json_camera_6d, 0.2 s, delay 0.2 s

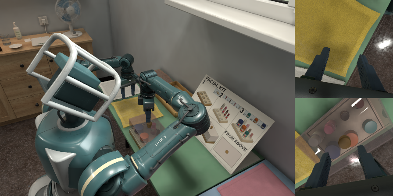R 2 85 989, -1 81 59, 6 59 -81, 48. L -107 -17 1169, -2 80 59, -82 33 -47, 50. Base. Camera 823, 1 -81 -59
{"right": {"position": [0.002, 0.085, 0.989], "rotation": [0.998, -0.026, 0.058, 0.062, 0.586, -0.808], "gripper": 0.048}, "left": {"position": [-0.107, -0.017, 1.169], "rotation": [0.568, 0.496, -0.656, -0.823, 0.325, -0.466], "gripper": 0.050}, "base": [0.000, 0.000, 0.000]}

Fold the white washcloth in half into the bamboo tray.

{"right": {"position": [-0.004, 0.084, 0.990], "rotation": [0.973, 0.148, -0.180, -0.232, 0.567, -0.790], "gripper": 0.048}, "left": {"position": [-0.107, -0.018, 1.169], "rotation": [0.568, 0.496, -0.656, -0.823, 0.325, -0.466], "gripper": 0.050}, "base": [0.000, 0.000, 0.000]}
